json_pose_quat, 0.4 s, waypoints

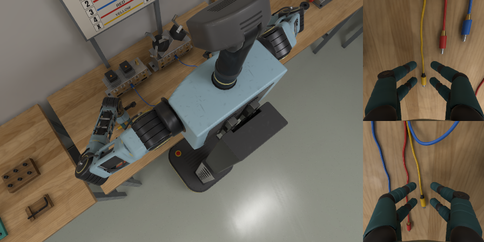R 351 -306 49, 0 0 -100, 100 4 0, 26, tips 19 -21 131, 19 21 131, -19 21 131, -19 -21 132. L 349 293 48, 0 0 -100, -100 4 -1, 26, tips 19 21 131, 19 -21 131, -19 -21 131, -19 21 131. Base. Camera -114 265 1147, 25 -18 -95, -60 -80 -1
{"right": {"position": [0.351, -0.306, 0.049], "rotation": [0.002, -0.694, -0.720, -0.002], "gripper": 0.026, "thumb": [0.019, -0.021, 0.131], "index": [0.019, 0.021, 0.131], "middle": [-0.019, 0.021, 0.131], "ring": [-0.019, -0.021, 0.132]}, "left": {"position": [0.349, 0.293, 0.048], "rotation": [0.001, -0.694, 0.720, -0.003], "gripper": 0.026, "thumb": [0.019, 0.021, 0.131], "index": [0.019, -0.021, 0.131], "middle": [-0.019, -0.021, 0.131], "ring": [-0.019, 0.021, 0.131]}, "base": [0.000, 0.000, 0.000]}

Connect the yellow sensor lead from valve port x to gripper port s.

{"right": {"position": [0.346, -0.328, 0.011], "rotation": [0.001, -0.661, -0.750, 0.000], "index": [0.019, 0.021, 0.132]}, "left": {"position": [0.348, 0.313, 0.011], "rotation": [0.000, -0.717, 0.697, -0.001], "gripper": 0.025, "thumb": [0.019, 0.022, 0.132]}}
